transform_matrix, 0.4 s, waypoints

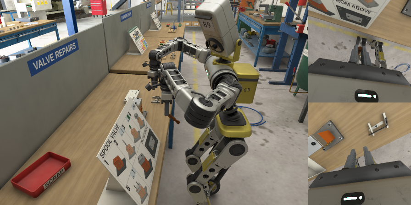R 406 -186 158, 1 0 -100, -36 -93 0, 24. L 312 217 216, 0 0 -100, 0 -100 0, 11. Base. Camera 287 1079 742, 9 -87 -48, -100 -9 -1
right matrix: 0.933 -0.360 0.007 0.406 -0.360 -0.933 -0.003 -0.186 0.008 0.000 -1.000 0.158; gripper: 0.024
left matrix: 1.000 -0.002 0.003 0.312 -0.002 -1.000 0.002 0.217 0.003 -0.002 -1.000 0.216; gripper: 0.011
base: 0.000 0.000 0.000

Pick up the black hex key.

right matrix: 0.736 -0.660 0.151 0.393 -0.673 -0.738 0.054 -0.214 0.076 -0.141 -0.987 0.128
left matrix: 1.000 -0.002 0.002 0.313 -0.002 -1.000 0.002 0.217 0.002 -0.002 -1.000 0.217; gripper: 0.000
base: 0.000 0.000 -0.001
